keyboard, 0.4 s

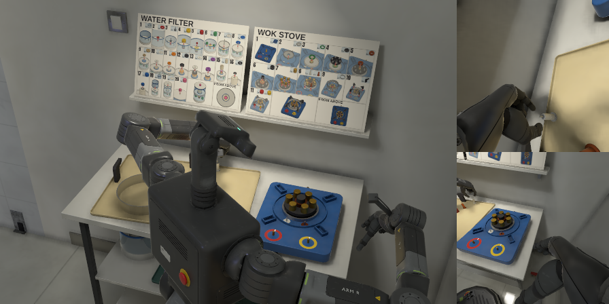R 410 1109 1200, -49 86 9, 36 11 92, 96, tips 15 -12 123, 21 106 124, 4 106 125, -13 107 122, -28 104 102. L -40 1238 1807, -21 94 28, -80 0 -60, 16, tips 15 -25 124, 15 -69 125, 7 -43 74, -10 -41 65, -21 -39 60. Base. Camera 1309, 0 56 83, 100 0 0

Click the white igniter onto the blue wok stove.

L> f27 s1 x3 thumb 0 -2 0 index 1 4 -1 middle -1 0 -1 little 0 -1 0
